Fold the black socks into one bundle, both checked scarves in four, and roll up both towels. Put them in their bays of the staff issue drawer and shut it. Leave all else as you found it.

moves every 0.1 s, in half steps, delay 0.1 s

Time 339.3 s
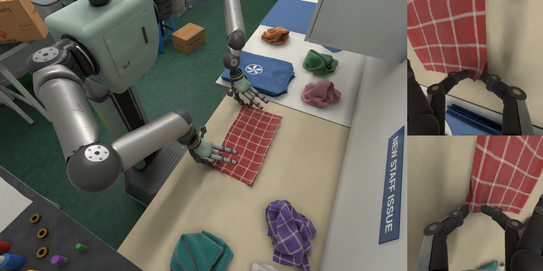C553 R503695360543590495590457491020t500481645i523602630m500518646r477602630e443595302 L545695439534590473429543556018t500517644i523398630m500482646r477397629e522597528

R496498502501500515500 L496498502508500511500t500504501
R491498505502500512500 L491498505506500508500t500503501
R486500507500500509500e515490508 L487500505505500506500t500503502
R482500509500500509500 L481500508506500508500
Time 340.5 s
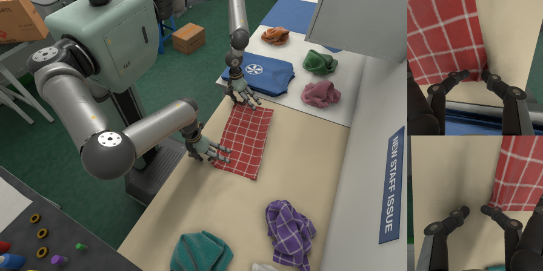C553 R494696365521598497597479490019t500481645i523602630m500518646r477602630e450592307 L536696444516598487424521561021t500520646i523397629m500482646r477397629e526593521

R486464494500488504500t500490500m500509500 L493464508501506502500m500491500
R483452489500488504500m500507500 L494452510501508502500t500505499
R483442484499488503500 L496442509504508503500
R484442483501488502500e471458484 L497442508504506503500
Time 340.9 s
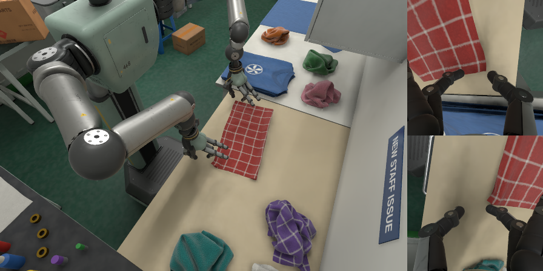C553 R491687364518598499598482499038t500471645i523602630m500527647r477602630e448587305 L535688447514598487427519565040t500531645i523397629m500473646r477397629e525591524

R490464489 L500462504501504502500t500499500
L499486503
R498500501
hold
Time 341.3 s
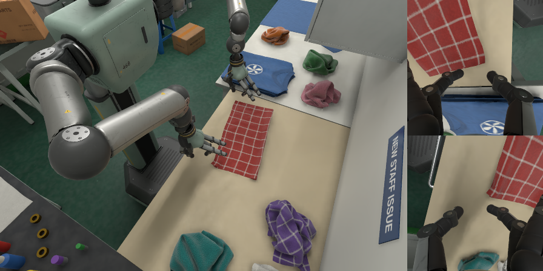C553 R489681362518598500598482503040t500470645i523602630m500528647r477602630e443581302 L535681448512598488428518567040t500530645i523397629m500472646r477397629e523588526

hold
R497498499 L497498499
R493492490500498500500t500497500m500503500 L499490503502508499500t500503500m500496500
R486480473499494498500t500493500m500507500 L506478511503518501500t500507500m500493500
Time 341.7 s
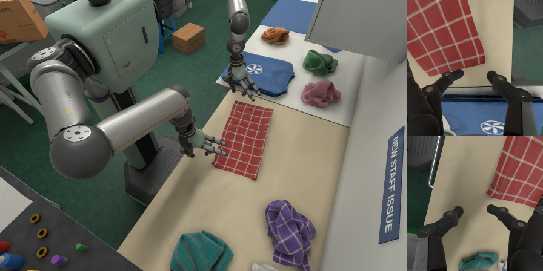C553 R489681362518598500598482503040t500470645i523602630m500528647r477602630e443581302 L535681448512598488429517568040t500530645i523397629m500472646r477397629e523588526

R479472461501490497500t500491500m500509500 L510468515503526501500t500510500m500490500
R477468456501490497500t500492500 L510464515503530501500
R477470456500490496500 L510464515503530501500
R479470459500490496500m500502500 L511468517504528503500
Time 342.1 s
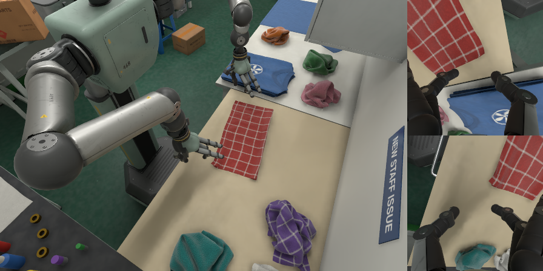C553 R485675353520598502598480510056t500462645i523602630m500536647r477602630e433579297 L537674451509599487444516581057t500538645i523397629m500463646r477397629e521586530

R479470459499492498500e437486479 L514466518504528503500e496484509
R479470457499490498500e439486483 L511466517503530501500e491480505
R479470457499490498500e434492483 L511466517503530501500e495474503
R478470458501490497500e433496485 L511466517503528501500
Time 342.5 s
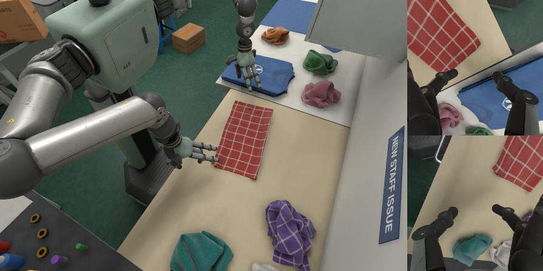C553 R481669344522598503596478517059t500461645i523602630m500537647r477602630e418576292 L540668455505599488463513592060t500539645i523397629m500462646r477397629e518583533

R478470458501490497500 L511466517503528501500
R478470458499492498500 L511468517504530503500e498478496
R478470458499492498500 L512466519505530502500e498470496
R479470459501490497500 L511466517504528500500e497468495
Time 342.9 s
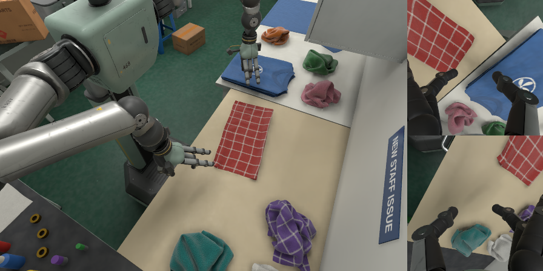C553 R477662335524597506594476524059t500460645i523602630m500537647r477602630e403576289 L543660459502599490485511598060t500539645i523397629m500462646r477397629e517579534

R483476468501492497500 L507474512503522501500e498478496
R492488484 L503486505
hold
hold
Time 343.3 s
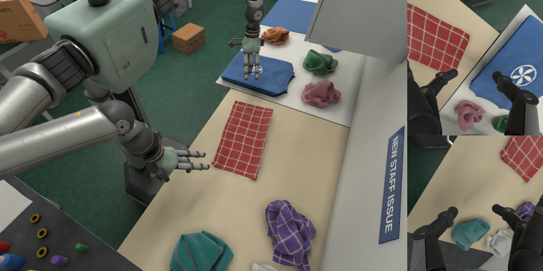C553 R474658330525597507592474528059t500460645i523602630m500537647r477602630e393577288 L545656461500600491497509600060t500539645i523397629m500462646r477397629e516574534

hold
hold
hold
R496498502
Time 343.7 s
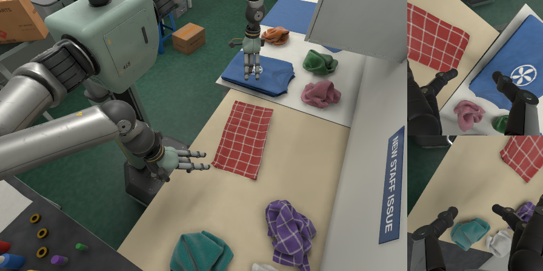C553 R475659330525597507592474528059t500460645i523602630m500537647r477602630e393577288 L545656461500600491497509600060t500539645i523397629m500462646r477397629e516574533

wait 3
Rt500498501i500499501m500502501r500499501
R498498501t500489503i500493506m500511502r500492506
Rt500479503i500486510m500521502r500486510
Rt500470500i500480513m500531500r500480513
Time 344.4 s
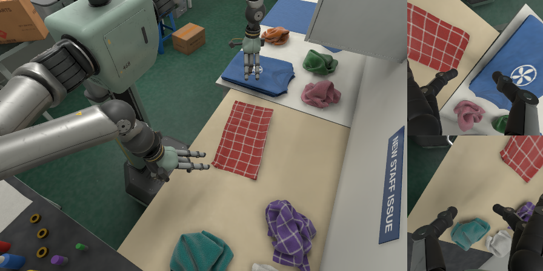C553 R474658330525597507592474528065t500458646i523601631m500541648r477600631e393577288 L545656461500600491497509600060t500539645i523397629m500462646r477397629e516574533

Rt500473498i500478512m500523499r500479512
Rt500483497m500514498
Rt500491497m500507498r500491504
hold
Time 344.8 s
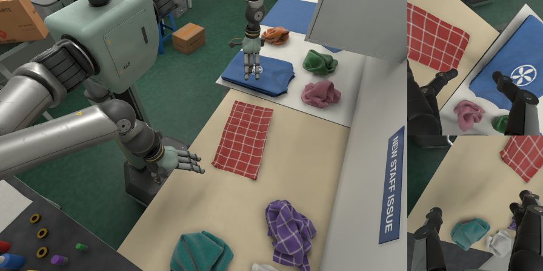C553 R475658330525597507592474528124t500428647i523577645m500570648r477578646e393577288 L545656461500600491497509600060t500539645i523397629m500462646r477397629e516574533

hold
B497500500
B490500500
B479500500
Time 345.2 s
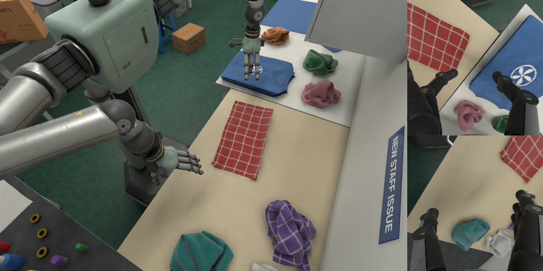C553 R474659330525597507592474528126t500425645i523575647m500573647r477574647e393577289 L545656461500600491497509600060t500539645i523397629m500462646r477397629e516574534

B468500500
B458500500
B450501501
B443501501
